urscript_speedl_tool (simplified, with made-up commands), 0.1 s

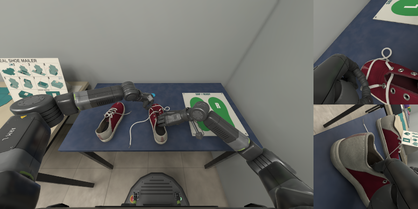R 75 546 327, -6 91 42, -99 1 -17, 96, tips 15 -12 123, 21 106 124, 4 107 125, -13 107 121, -28 104 102. L -44 522 426, 11 99 -12, -48 -5 -88, 0, tips 18 -39 107, 19 -51 108, 7 -44 68, -10 -42 61, -21 -41 54. Base. Head 0 46. Camera 602, 0 75 66, 100 0 0

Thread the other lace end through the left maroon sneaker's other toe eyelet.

right: speedl(in_tool([0.000, 0.000, 0.000, 0.00, 0.00, 0.00]), a=5)
right: rq_move(0)
right: set_thumb([0.000, 0.000, 0.000])
right: set_index([0.000, 0.000, 0.000])
right: set_middle([0.000, 0.000, 0.000])
right: set_ring([0.000, 0.000, 0.000])
right: set_little([0.000, 0.000, 0.000])
left: speedl(in_tool([0.017, 0.004, 0.025, -0.05, 0.24, -0.08]), a=5)
left: rq_move(255)
left: set_thumb([0.000, 0.000, 0.000])
left: set_index([0.000, 0.000, 0.000])
left: set_middle([0.000, 0.000, 0.000])
left: set_ring([0.000, 0.000, 0.000])
left: set_little([0.000, 0.000, 0.000])
set_base([0.000, 0.000, 0.00])
set_head([0.00, 0.00])
